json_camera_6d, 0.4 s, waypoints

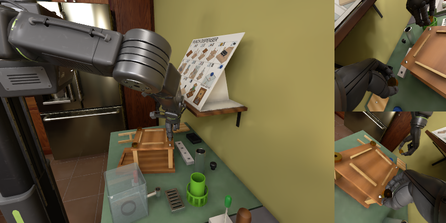R 12 112 728, 3 96 27, -3 -27 96, 19, tips 13 21 105, 20 52 105, 5 53 106, -8 35 47, -18 34 43. L -28 22 938, -7 92 38, -97 -16 19, 19, tips 12 -22 104, 20 -53 105, 5 -54 105, -8 -36 47, -18 -35 43. Base. Camera 549, -2 -93 -36
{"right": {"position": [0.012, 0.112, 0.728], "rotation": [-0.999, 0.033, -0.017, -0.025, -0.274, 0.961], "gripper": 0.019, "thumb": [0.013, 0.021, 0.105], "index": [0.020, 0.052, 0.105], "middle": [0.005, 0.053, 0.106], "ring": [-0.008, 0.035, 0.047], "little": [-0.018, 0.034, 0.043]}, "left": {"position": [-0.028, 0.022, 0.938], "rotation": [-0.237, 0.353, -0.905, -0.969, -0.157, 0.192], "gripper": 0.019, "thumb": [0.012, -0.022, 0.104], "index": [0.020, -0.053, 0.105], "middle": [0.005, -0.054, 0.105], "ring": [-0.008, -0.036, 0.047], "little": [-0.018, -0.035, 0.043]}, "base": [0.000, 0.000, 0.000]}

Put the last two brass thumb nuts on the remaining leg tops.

{"right": {"position": [0.013, 0.113, 0.727], "rotation": [-0.999, 0.028, -0.020, -0.026, -0.268, 0.963], "gripper": 0.005, "thumb": [0.014, 0.038, 0.100], "index": [0.019, 0.046, 0.103], "middle": [0.005, 0.044, 0.102], "ring": [-0.008, 0.035, 0.047], "little": [-0.018, 0.034, 0.044]}, "left": {"position": [0.008, 0.054, 0.878], "rotation": [0.018, 0.355, -0.935, -0.997, -0.059, -0.042], "gripper": 0.005, "thumb": [0.014, -0.036, 0.100], "index": [0.019, -0.046, 0.103], "middle": [0.005, -0.048, 0.102], "ring": [-0.008, -0.035, 0.047], "little": [-0.018, -0.035, 0.043]}, "base": [0.000, 0.000, 0.000]}
